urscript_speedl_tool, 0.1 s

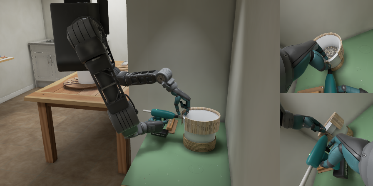R 103 600 1349, 32 7 94, 94 7 -33, 35, tips 14 14 124, 14 84 126, 6 45 63, -10 43 56. L 219 549 1311, -3 99 -13, -100 -2 9, 8, tips 15 -30 124, 15 -63 125, 7 -43 70, -10 -41 65. Camera 735, 0 31 95, 100 2 0

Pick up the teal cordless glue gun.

speedl(in_tool([0.000, 0.000, 0.000, 0.00, 0.00, 0.00]), a=5) # right
rq_move(202) # right
set_thumb([0.000, 0.000, 0.000]) # right
set_index([0.000, 0.000, 0.000]) # right
set_middle([0.000, 0.000, 0.000]) # right
set_ring([0.000, 0.000, 0.000]) # right
speedl(in_tool([0.000, 0.000, 0.000, 0.13, -0.14, 0.02]), a=5) # left
rq_move(235) # left
set_thumb([0.000, 0.000, 0.000]) # left
set_index([0.000, 0.000, 0.000]) # left
set_middle([0.000, 0.000, 0.000]) # left
set_ring([0.000, 0.000, 0.000]) # left
